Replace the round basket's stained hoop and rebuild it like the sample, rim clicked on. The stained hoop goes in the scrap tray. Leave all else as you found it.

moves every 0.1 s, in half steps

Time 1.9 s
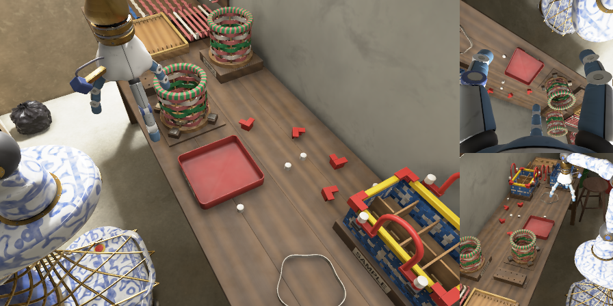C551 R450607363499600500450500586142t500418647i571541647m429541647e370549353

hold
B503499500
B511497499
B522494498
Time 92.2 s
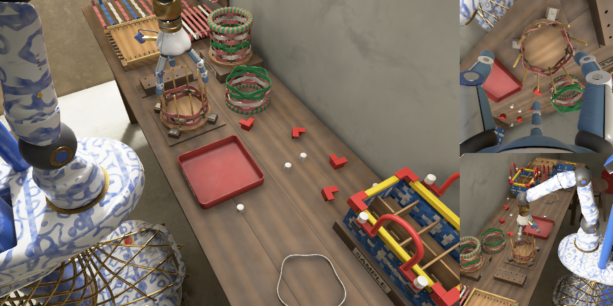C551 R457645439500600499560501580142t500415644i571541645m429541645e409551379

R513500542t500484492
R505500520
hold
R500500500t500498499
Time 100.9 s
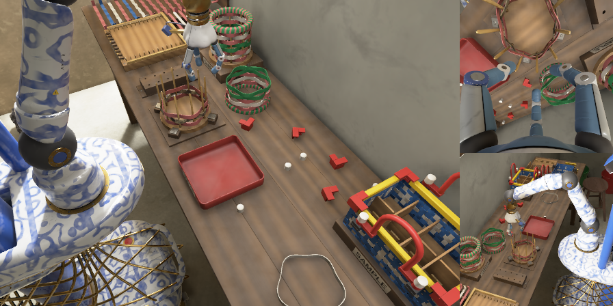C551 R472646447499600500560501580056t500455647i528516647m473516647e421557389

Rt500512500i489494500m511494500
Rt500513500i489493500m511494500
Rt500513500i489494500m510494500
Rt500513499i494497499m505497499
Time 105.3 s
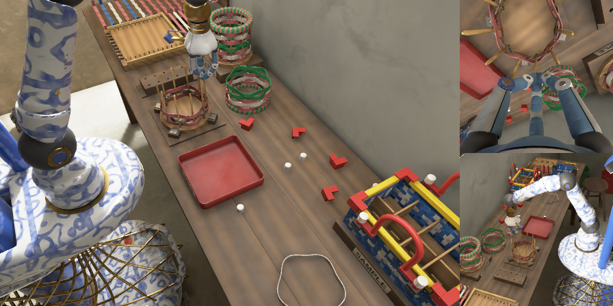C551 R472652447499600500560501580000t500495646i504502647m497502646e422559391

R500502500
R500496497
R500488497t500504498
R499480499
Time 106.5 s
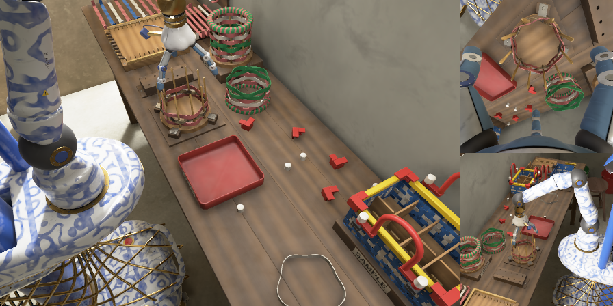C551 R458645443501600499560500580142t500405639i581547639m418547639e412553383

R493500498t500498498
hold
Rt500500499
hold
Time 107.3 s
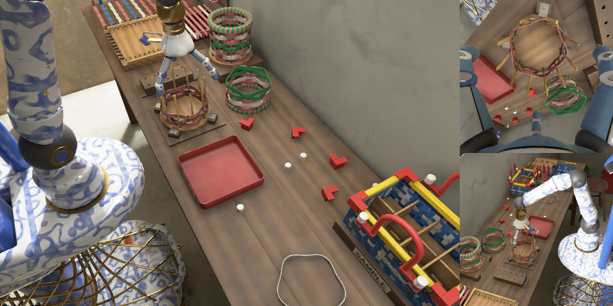C551 R458652443502600499560499580142t500404637i583548638m417548638e412553384

R500560500
R500564500
R500564500
R500564500
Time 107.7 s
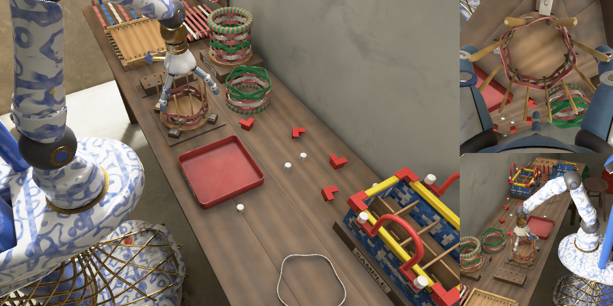C551 R458666442502600500560499580142t500404638i583548638m417548638e416555388

R500560500
R500546500
R500528500
R499514499
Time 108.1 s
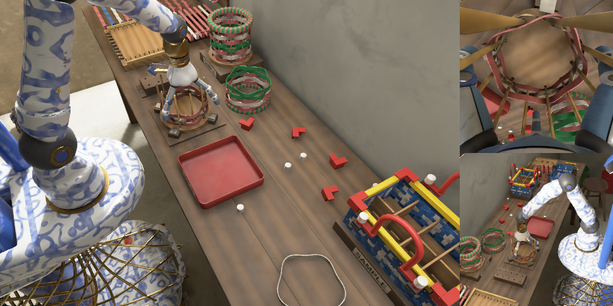C551 R458675442502600500560499580142t500404638i583548638m417548638e420558393

hold
hold
Rt500502502i498499502m503499502
Rt500507506i493496506m507496506
Rt500511508i490494508m510494508
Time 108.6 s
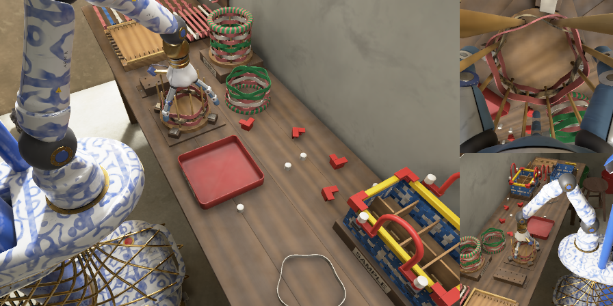C551 R458675442502600500560499580142t500406639i581547640m419547639e420558393

Rt500512507i489493507m510494507
Rt500512504i488493504m512493505
Ri498499501m512493502
Rt500496497
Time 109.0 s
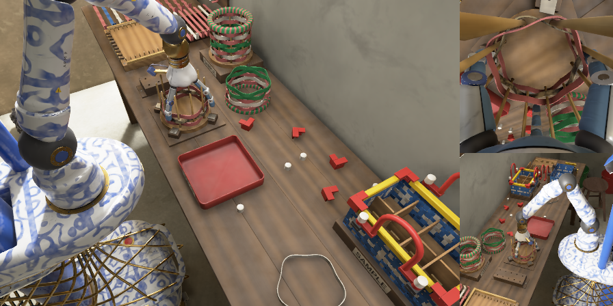C551 R457675442502600500560499580142t500417645i573543644m432539647e420558393

Ri503501499m510494500
Rm510494500
Rt500497499m510494500
Rm505497500
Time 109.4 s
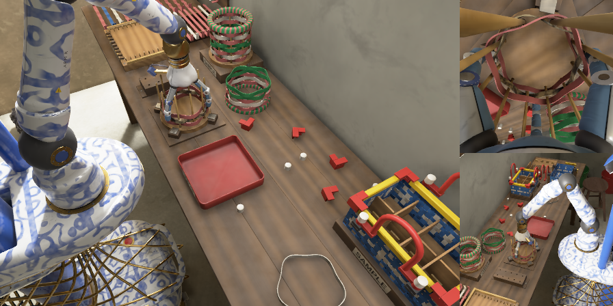C551 R458675442502600500560498580142t500412643i576544643m443533646e420558393

R500500500t500521508i483490507m515491502
Rt500535509i465479509m531482499
Rt500545506i450471506m545475492
Rt500540505m545475492
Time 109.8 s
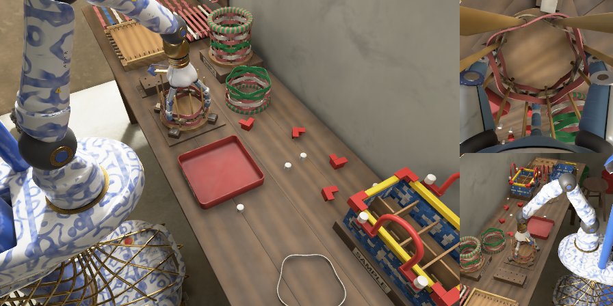C551 R458675442502600500560499580136t500420646i573544644m445531647e420558393

Ri451470505m545475491
Ri453470506m546475491
Ri453469506
hold
Rt500528505i464477508m536481497
Rt500509503i488492505m512494501
Rt500499500i501500500m499500500
Rt500499500i501501499m499501500
Rt500499500i501501499m499501500
R501498501500502503500t500500501i501501499m499501501
R501496501500502506500t500497499i505502496m494504500
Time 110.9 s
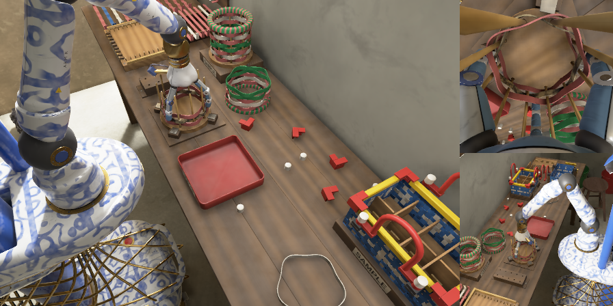C551 R458675442501600500560499580142t500416645i575546643m442533647e420558393

R501496501500500506500t500491495i511505492m484510498
Rt500485489i516507489m477514491
Rt500488491i512505492m481512491
Rt500495496i506502496
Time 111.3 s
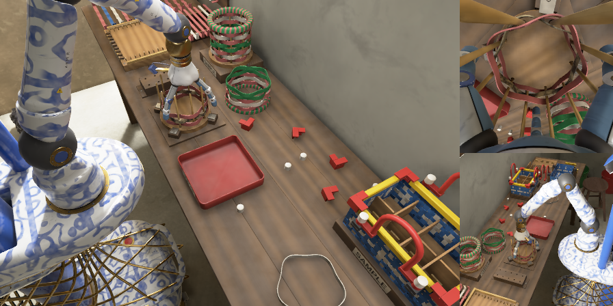C551 R458674443499600499560501580142t500403637i589552634m422545642e421559393

Rt500501501i499499500m495503496
Ri497498502
Rt500516510i497498502m505497504
R499500499499500499500t500514509i493496506m510494508
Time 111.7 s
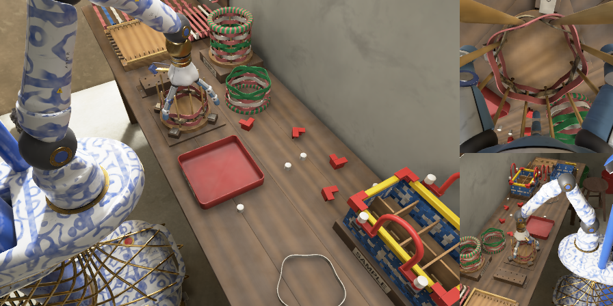C551 R458674443499600499560501580142t500406639i587551634m418547639e421559393

Rt500512507i490494508
Rt500508503i491494508m511494506
Rt500501499i489493508m512493502
Rt500494496i489493506m512493501
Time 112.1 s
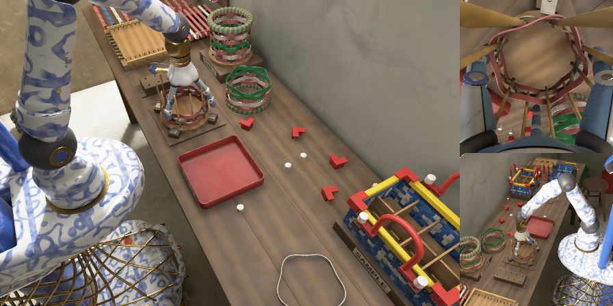C551 R458674442500600499560501580142t500418646i578545643m431540647e421559393

Ri488493504m510494500
Ri499500500m510494500
Ri502502499m510494500
Rt500507504i491496504m505497501
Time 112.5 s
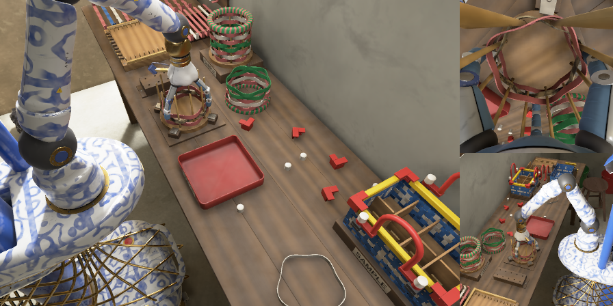C551 R458674442500600499560501580142t500411642i574542644m442534647e421559393

Rt500521508i471484507m521488501
Rt500534509i453473505m537479497
Rt500538507i446469502m546474493
hold
hold
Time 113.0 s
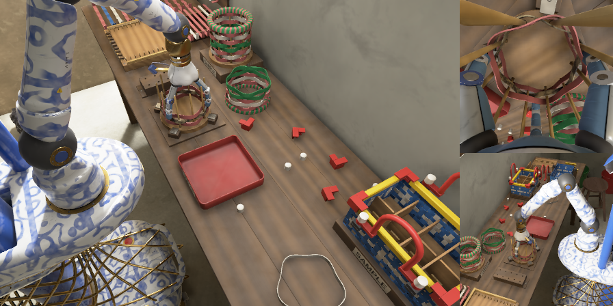C551 R458674443499600499560501580137t500418646i571542645m443531647e421559393

Rt500535506m546476493
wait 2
R501496499501502499500m546477493
R503492500502502496500
R503486500
R503482500i448468501m547478492
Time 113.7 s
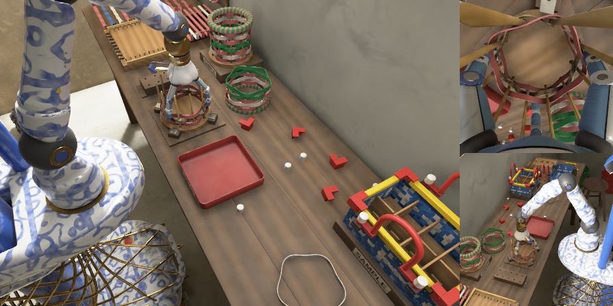C551 R458673442501600499560501580137t500417646i571541645m443531647e420558392

R503486500
hold
hold
R500488500499500496500
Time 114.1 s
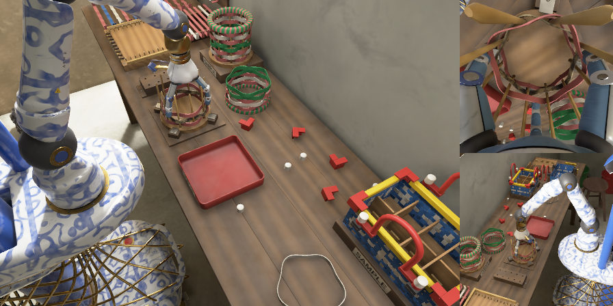C551 R458672442500600499560500580137t500417646i571541645m444531648e420558392

R501480501i447469501m547480492
R501474501499500496500
R500472500
R500472500
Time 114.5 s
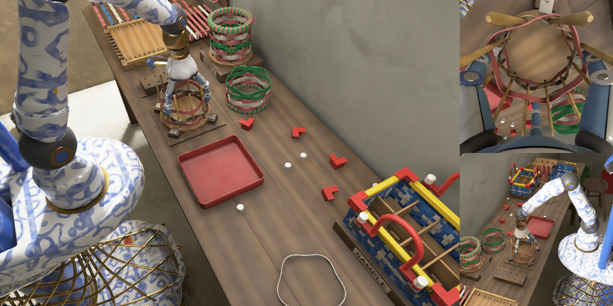C551 R458668443502600499561500580137t500417646i571541645m444531648e418557390

R501470501
R501470501
R500472500
R500472500
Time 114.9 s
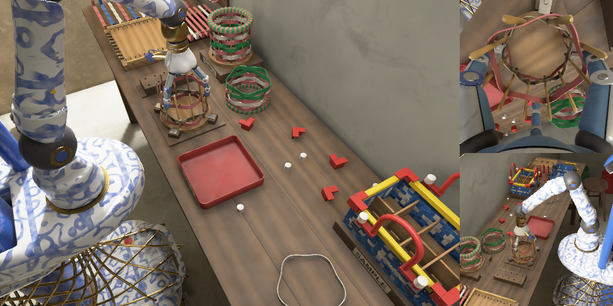C551 R458663443502600499561500579137t500417646i572541645m444531648e416555388

R500468500500498497500
R500476500
hold
R501494501t499534506i446468501m547481492
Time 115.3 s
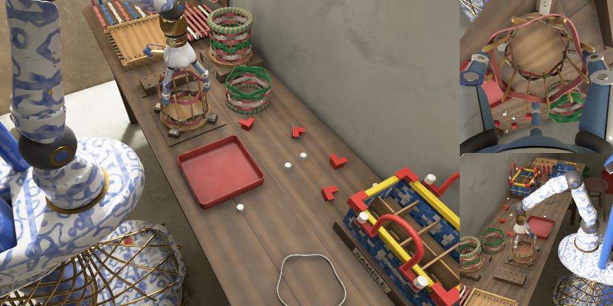C551 R458659443502600499560500580137t500417646i571541645m444531648e415555387

hold
hold
R500492500499500501500
R501486501497500503500
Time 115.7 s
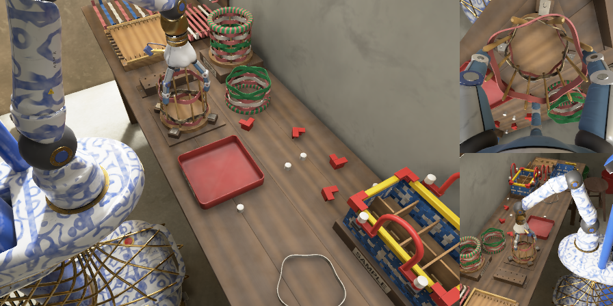C551 R458658443500600498560501580137t500417646i572541645m444531648e415555387

R501482501497500503500
R500476500
R500472500t499534506i445468501m548482492
R500470500
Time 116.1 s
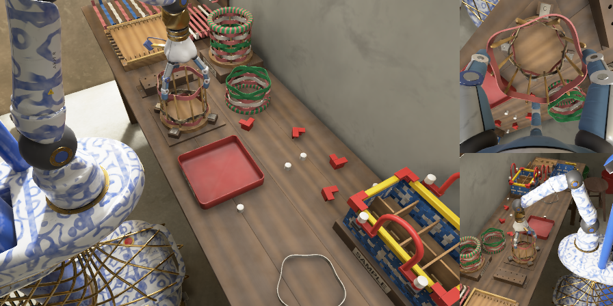C551 R458654443498600497561503579137t500417646i571540645m444531648e415555386

R499470501
R499468501
R500466500
R500464500
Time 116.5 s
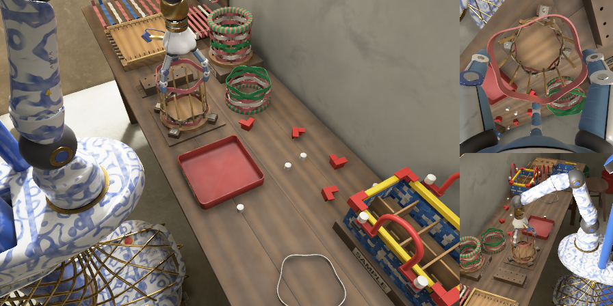C551 R458648443499600498561503580137t500418646i572541645m444532648e414554385

R499478499
R499502499
hold
hold
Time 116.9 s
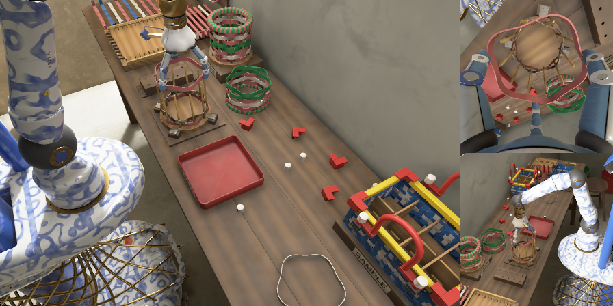C551 R458647443500600497560502580137t500418646i572541645m444532648e413553384

R519500507t499530506i447470502m546484493
R542500516500498497500t499526505i451473503m542487495
R565500527t499523505i455475504m539489496
R583500535501498499500t499521505i457476505m537490497
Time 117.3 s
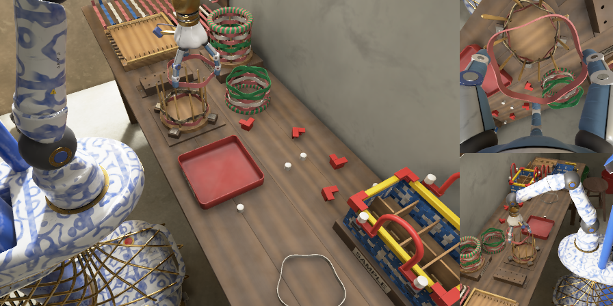C551 R469647447500600497559502580137t500418646i572541645m444532648e418556388

R593500537501498499500t499520505i459477505m535491498
R594500539t499519505i459478506m533492498e554544551
R594500539502498496500t499518505i460478506
R594502539t499517505i461479506m532492499
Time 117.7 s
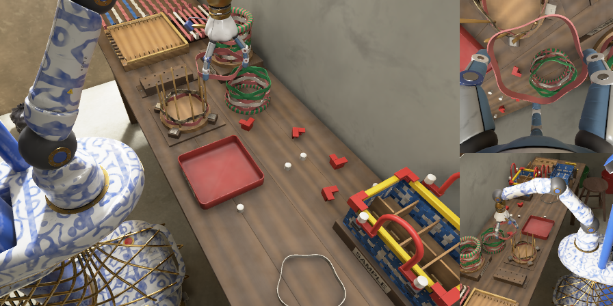C551 R490647456501600498558501581138t500417646i572541645m444533648e431566400

R596506538502498496500t499517505m531492499
R591516539t499516505
R575544532503498497500t499516505m531493499
R555568523t499516504
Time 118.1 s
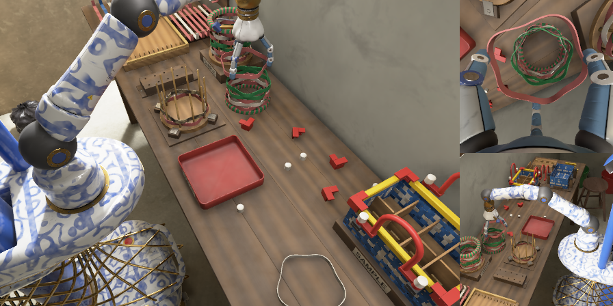C551 R506652463502600498557500582138t500417646i572541645m444533648e445583409

R530570513
R511564506
R501544501
R500528500
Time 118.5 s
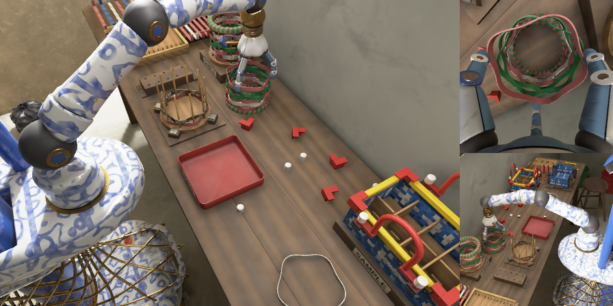C551 R510666465503600499557499582138t500417645i572541645m444533648e449590411

R500512500
R500502500t499515504i461480506m530493499
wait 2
Rt499507503i480490506m515495501
R500500500500498500500t500500501i500500501m501500500
Rt500499500i501500500m499501500
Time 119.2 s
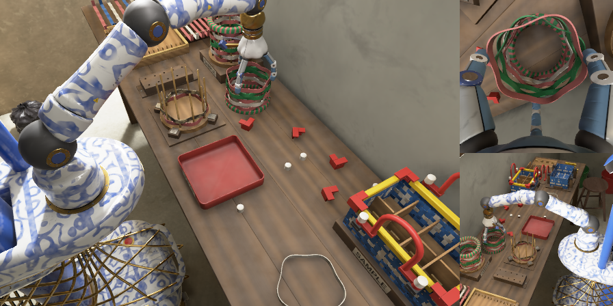C551 R510667465502600499557499582140t500416645i573541645m443532648e449591411

R500498500t500499500i501501500m499502500
R500486500499502499500t500499500i501500500m499502500
R500468500t500498500i501501500m498502501
R499446499501500499500t500494497i505503497m488507500
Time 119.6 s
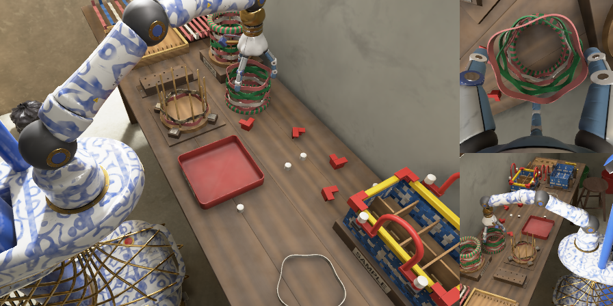C551 R510664465503600498557500582142t500414645i576543644m441535648e449590411

R492430497500498500500t500491494i508505494m480511494
R471422489500490500500t500489491i510506491m479511490
R447430480500482503500t500494495i506504495m486508491
R427452469500478503500t500498498i502502498
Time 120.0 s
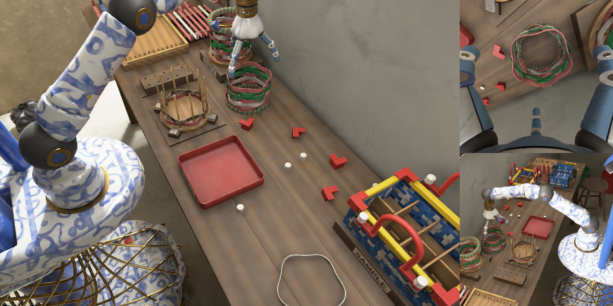C551 R506650463503600499553499585142t500404638i583547638m422545642e443580407

R414478467499472501500
R404492465499470501500
R406498464498470504500
R404500462498470504500
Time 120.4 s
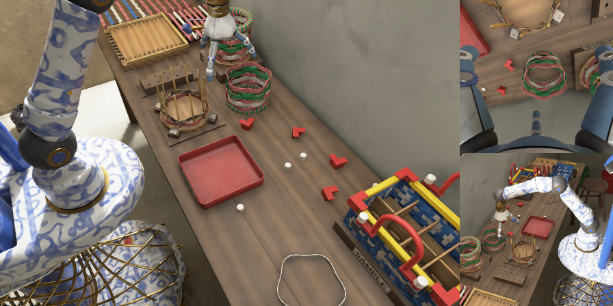C551 R484645455502600500531499595142t500404638i584548637m417548638e429563396

R407500463499470501500
R407500465499470501500
R414500467498472504500
R432500475498478504500
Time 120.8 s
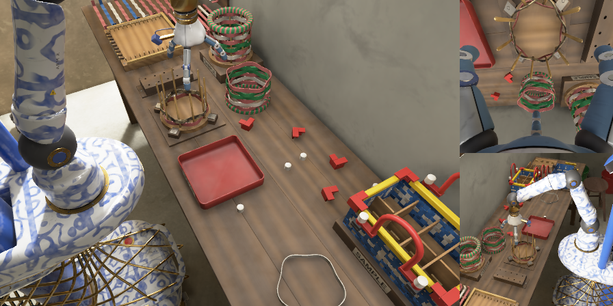C551 R464645447502600500509500600142t500404638i584548638m417548638e416555385

R454500482500486503500
R478500493500492503500
hold
R500500500499500501500
